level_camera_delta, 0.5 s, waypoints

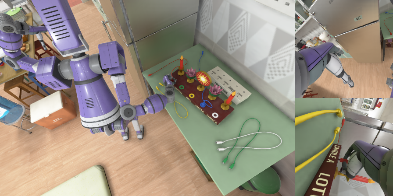R 53 870 678, 62 33 71, -71 -13 69, 1, tips 17 35 105, 18 58 107, 6 45 63, -10 43 56. L -713 495 771, 0 100 0, -51 0 -86, 96, tips 15 12 123, 21 -106 124, 4 -106 125, -13 -107 122. Base. Camera 924, -14 85 50, 99 17 0

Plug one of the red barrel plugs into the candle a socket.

R500506500501500501499t503513493i503485493m500500500r500500500 L500500500 B500500500
